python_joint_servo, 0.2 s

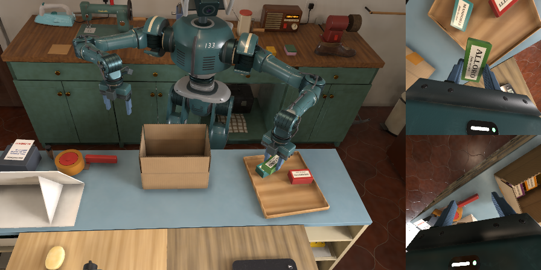R joints 91 48 -76 103 94 -104 56, 450 -216 241, 0 0 -100, 1 100 0, 80. L joints 86 66 -80 87 87 -96 -10, 481 420 184, 1 1 -100, 50 87 1, 43. Torso joints 450. Base. Camera 1307 334 1056, -70 -16 -69, -28 96 6
right.servo_j([1.591, 0.837, -1.328, 1.806, 1.646, -1.819, 0.986])
right.gripper.move(0.080)
left.servo_j([1.500, 1.155, -1.389, 1.517, 1.527, -1.681, -0.166])
left.gripper.move(0.043)
torso.move(0.450)
base.move(0.000, 0.000, 0.000)

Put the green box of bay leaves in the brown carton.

right.servo_j([1.587, 0.839, -1.330, 1.808, 1.643, -1.815, 0.985])
left.servo_j([1.524, 1.057, -1.365, 1.599, 1.542, -1.735, 0.257])
left.gripper.move(0.030)
torso.move(0.452)
